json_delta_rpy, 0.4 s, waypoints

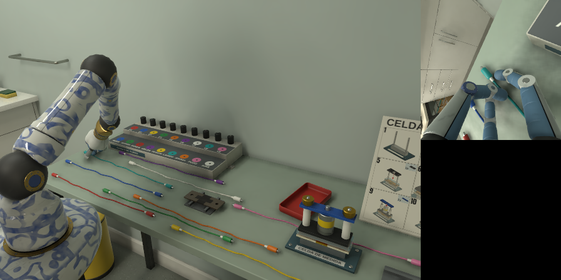R 512 389 17, 5 71 -70, -4 -70 -71, 21, tips 0 21 120, 16 7 146, -16 7 146. Base. Camera -261 -752 626, 75 52 -41, 55 -83 -5

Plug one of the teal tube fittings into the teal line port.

{"arm": {"position": {"x": 0.0, "y": 0.9, "z": -2.8}, "rotation": {"roll": -0.2, "pitch": 0.0, "yaw": -0.1}, "grip": 0.00, "thumb": {"thumb_x": 0.0, "thumb_y": 0.2, "thumb_z": -0.5}, "index": {"index_x": -19.5, "index_y": -8.7, "index_z": -9.4}, "middle": {"middle_x": 19.5, "middle_y": -8.3, "middle_z": -9.4}}, "base": {"forward": -0.1, "left": 0.1, "turn_left": 0.0}}
